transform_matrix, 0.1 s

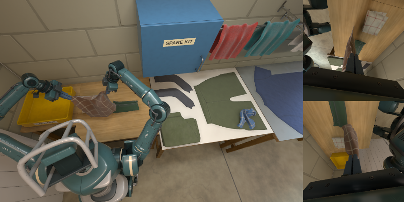R 419 -88 386, -4 43 -90, -98 -21 -5, 2. L 417 156 348, 3 -44 -90, 100 4 2, 2. Base. Camera -53 -295 1080, 48 -6 -87, -9 -100 2
right matrix: 0.209 -0.977 -0.041 0.419 -0.879 -0.206 0.430 -0.088 -0.429 -0.054 -0.902 0.386; gripper: 0.002
left matrix: -0.025 0.999 0.032 0.417 0.899 0.037 -0.437 0.156 -0.438 0.018 -0.899 0.348; gripper: 0.002
base: 0.000 0.000 0.000

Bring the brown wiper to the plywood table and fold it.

right matrix: 0.109 -0.994 -0.019 0.417 -0.886 -0.106 0.451 -0.085 -0.450 -0.032 -0.892 0.376; gripper: 0.000
left matrix: -0.006 1.000 0.012 0.416 0.927 0.010 -0.376 0.162 -0.376 0.009 -0.927 0.355; gripper: 0.000
